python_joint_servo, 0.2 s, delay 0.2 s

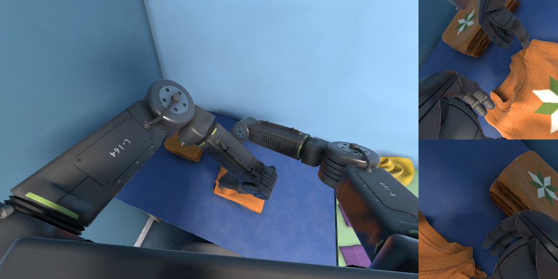R joints 59 20 -90 69 82 -51 -29, 502 -34 827, -14 -21 -97, 24 94 -24, 37, tips 13 15 104, 18 64 105, 3 64 105, -11 64 102, -23 66 91. L joints 85 -14 -128 93 74 -81 166, 357 -65 873, -10 -11 -99, -61 -78 15, 36, tips 13 -15 104, 18 -64 105, 4 -64 105, -10 -64 102, -23 -66 92. Torso joints 824. Base. Head 5 54. Camera 127 5 1484, 58 5 -81, 8 -100 0
right.servo_j([1.032, 0.354, -1.567, 1.197, 1.425, -0.890, -0.506])
right.gripper.move(0.037)
right.move_thumb(0.013, 0.015, 0.104)
right.move_index(0.018, 0.064, 0.105)
right.move_middle(0.003, 0.064, 0.105)
right.move_ring(-0.011, 0.064, 0.102)
right.move_little(-0.023, 0.066, 0.091)
left.servo_j([1.481, -0.245, -2.241, 1.621, 1.286, -1.412, 2.899])
left.gripper.move(0.036)
left.move_thumb(0.013, -0.015, 0.104)
left.move_index(0.018, -0.064, 0.105)
left.move_middle(0.004, -0.064, 0.105)
left.move_ring(-0.010, -0.064, 0.102)
left.move_little(-0.023, -0.066, 0.092)
torso.move(0.824)
base.move(0.000, 0.000, 0.000)
head.move(0.080, 0.949)

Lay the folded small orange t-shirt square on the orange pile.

right.servo_j([0.995, 0.453, -1.530, 1.287, 1.451, -0.827, -0.564])
right.gripper.move(0.036)
right.move_index(0.018, 0.065, 0.105)
right.move_little(-0.024, 0.065, 0.092)
left.gripper.move(0.037)
left.move_thumb(0.013, -0.014, 0.104)
left.move_little(-0.023, -0.066, 0.091)
